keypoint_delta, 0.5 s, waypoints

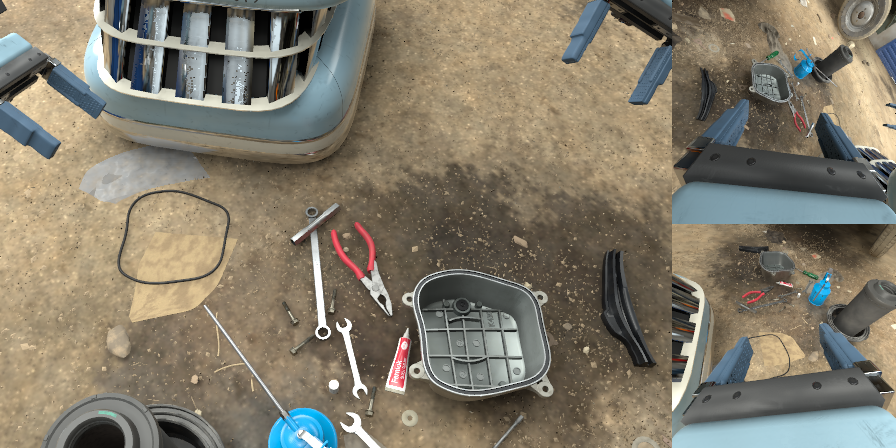R -331 578 525, 76 54 -38, -23 -32 -92, 94. L 330 531 563, -46 55 -69, -87 -41 26, 94. Camera 844, 0 84 55, 100 0 0

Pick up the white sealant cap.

R500563501500500500500500500 L500563501500500500500499500
